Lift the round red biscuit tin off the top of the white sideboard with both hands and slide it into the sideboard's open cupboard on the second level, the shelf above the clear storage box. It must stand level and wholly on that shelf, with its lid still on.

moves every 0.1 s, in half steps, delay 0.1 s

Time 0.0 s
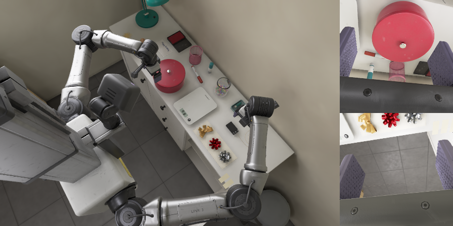C569 R574726325500600500557500418094e553697247 L470744400500600500443500582094e394709428

hold
B500500504
B500500513
B500500526
B499500539
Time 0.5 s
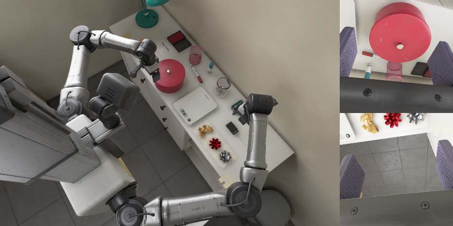C569 R572726329500600500559500419094e553697250 L467744401500600500441500581094e392709428

B499500551
B499500560
B499500567
B499500572
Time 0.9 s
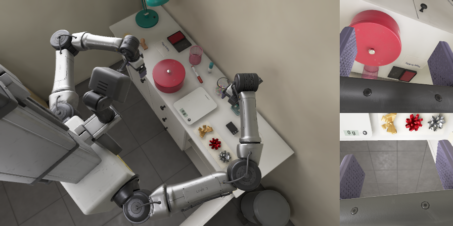C569 R562726352500600500571500430094e556697269 L447744407500600500429500570094e370709422

B499500575
B499500575
B500501573
B500501568
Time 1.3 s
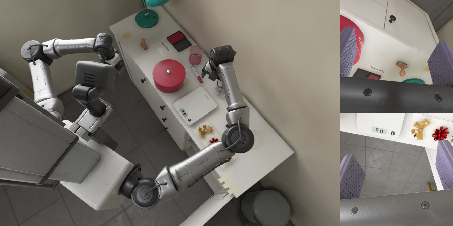C569 R542726383500600500585500447094e555697300 L417744410500600500415500553094e340709407

B499500562
B499500552
B500500541
B500500529
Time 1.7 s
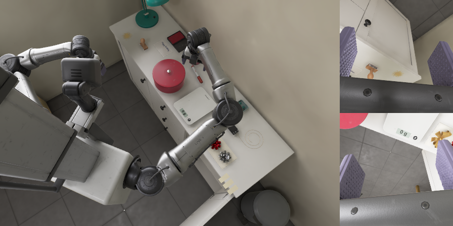C569 R521727402500600500593500463094e548697325 L393744408500600500407500537094e317709390

B500500517
hold
hold
hold
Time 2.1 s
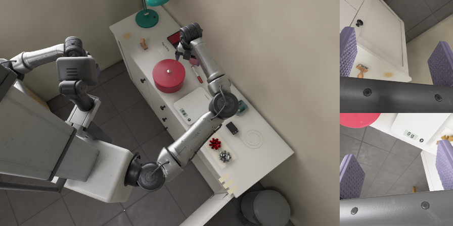C569 R516726407500600500595500467094e545697333 L388744407500600500405500533094e310709384

hold
hold
hold
R498500501
R494500502501502504500
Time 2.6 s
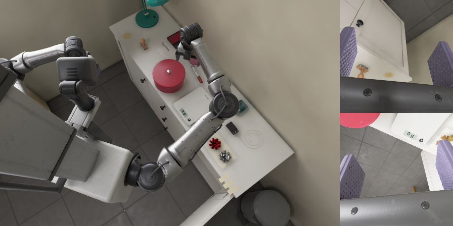C569 R516726407500600500594500467094e545697332 L388744407500600500406500533094e311709384

R489502504502502508500
R482504504504504513500
R474502504504506518500
R468500506505508522500e502504499
